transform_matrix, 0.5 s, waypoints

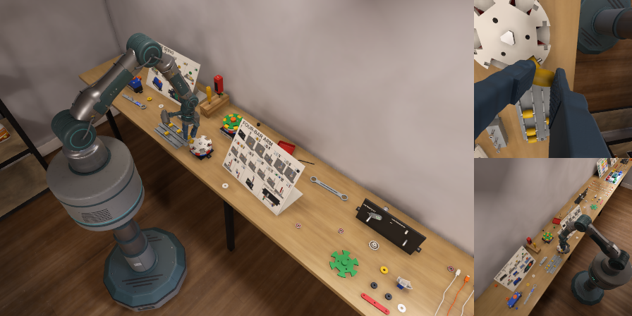R 321 -399 948, -5 17 -98, -31 93 17, 23. Base. Camera -943 -486 2235, 64 -9 -77, -16 -99 -1
matrix: -0.949 -0.312 -0.047 0.321 -0.315 0.934 0.167 -0.399 -0.008 0.174 -0.985 0.948; gripper: 0.023
base: 0.000 0.000 0.000

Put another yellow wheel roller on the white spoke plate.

matrix: -0.994 -0.106 -0.012 0.261 -0.107 0.981 0.164 -0.461 -0.005 0.164 -0.986 0.933; gripper: 0.000
